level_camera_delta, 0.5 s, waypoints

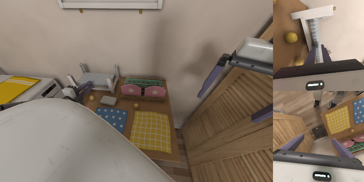R 271 223 165, -1 100 0, -79 0 62, 128. L -312 408 463, 25 17 95, 1 -99 17, 25. Base. Head 38 45. Camera 476, 0 71 70, 100 0 0

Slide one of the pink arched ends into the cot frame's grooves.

R500500500 L495387503459501505500 B500500500
